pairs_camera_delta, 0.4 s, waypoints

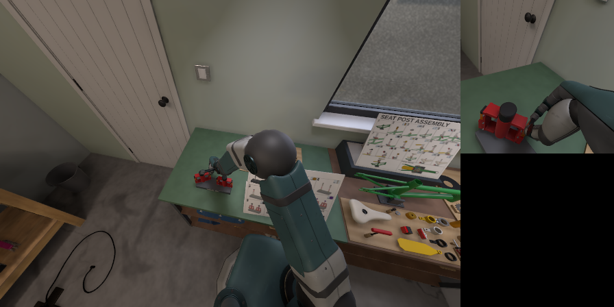R -112 96 856, -31 63 71, -13 -77 62, 2, tips 15 34 124, 16 58 125, 7 45 62. Base. Head 25 52. Camera 858, 0 -62 -79

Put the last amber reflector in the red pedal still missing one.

position x=+0 y=+4 z=+2 rotation rx=+1.2 ry=-0.6 rz=+0.2 grip=-2 thumb thumb_x=+1 thumb_y=+11 thumb_z=-3 index index_x=+2 index_y=-11 index_z=-4 middle middle_x=+0 middle_y=+0 middle_z=+0 | base forward=+0 left=+0 turn_left=+0.0
